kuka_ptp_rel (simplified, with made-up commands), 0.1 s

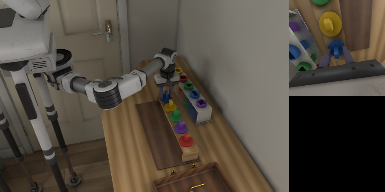R joints 64 104 -88 104 -76 89 -50, 721 -92 93, 0 -1 -100, -100 0 0, 36. Torso joints 589. Camera 378 -1072 943, 18 75 -64, 97 -24 -1

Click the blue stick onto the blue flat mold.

PTP_REL {A1 -0.01, A2 0.01, A3 -0.03, A4 -0.01, A5 0.01, A6 -0.02, A7 0.25}
